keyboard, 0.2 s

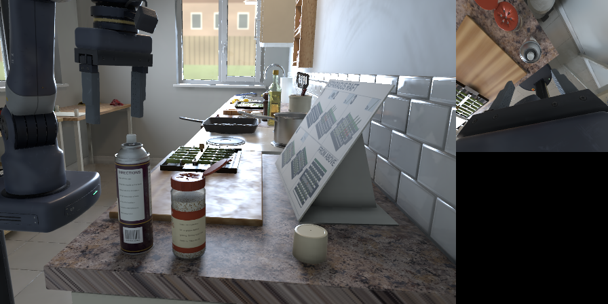R -175 66 533, -7 100 4, -48 0 -87, 80. Base. Camera 285, 0 23 97, 100 -1 0

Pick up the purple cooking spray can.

> d3 r2 s11
